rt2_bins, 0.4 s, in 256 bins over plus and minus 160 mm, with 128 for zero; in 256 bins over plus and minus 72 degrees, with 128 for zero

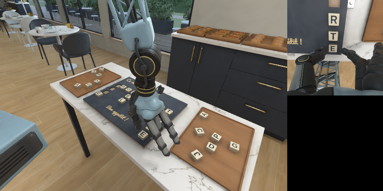R 405 -282 60, 0 -1 -100, -36 -93 1, 40, tips 0 -34 176, 30 119 162, 0 30 178, -30 118 163. Camera 58 -404 485, 76 29 -58, 36 -93 1

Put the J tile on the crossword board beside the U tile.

0 126 69 139 128 128 115 191 128 128 128 128 129 126 128 128 128 128 130 127
